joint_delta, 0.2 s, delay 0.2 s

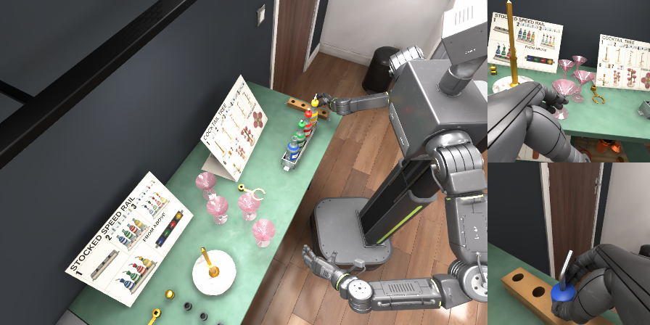R joints -40 18 10 115 141 62 -41, 279 -463 74, 62 -24 -75, -25 -96 10, 24, tips 12 18 104, 20 54 105, 5 56 106, -8 34 49, -18 33 44. L joints -18 63 5 93 124 -55 -20, 404 352 201, -15 -76 -64, -98 19 0, 81, tips 13 11 103, 17 -89 104, 3 -90 105, -10 -90 102, -24 -88 86. Torso joints 881. Base. Camera 642 634 1205, 2 -54 -84, -100 1 -3

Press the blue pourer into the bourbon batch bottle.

R451653500463527216517485t501515496i499495498m500491497r500501499l500501499 L500500500500500500500500t500500500i500500500m500500500r500500500l500500500 B500500500
